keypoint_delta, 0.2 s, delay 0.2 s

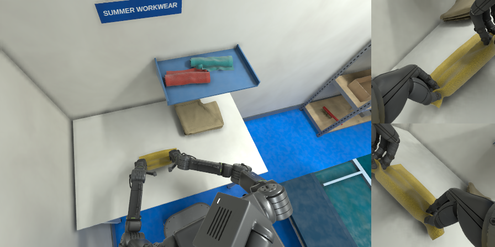R -19 1171 362, -8 99 -7, -44 3 90, 4, tips 14 26 106, 20 43 106, 4 43 106, -11 39 102, -23 40 92. L -181 1170 310, 6 100 -2, 22 -3 -98, 3, tips 13 -28 105, 19 -44 106, 4 -43 105, -10 -38 102, -24 -40 92. Base. Camera 1214, 5 88 47, 100 -6 0

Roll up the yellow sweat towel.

R490487545509491461513498453t501522492i497488495m500495498r500499500l500501500 L488488545512491464515497454t501482494i499509496m500505498r500500500l500499500 B500500500
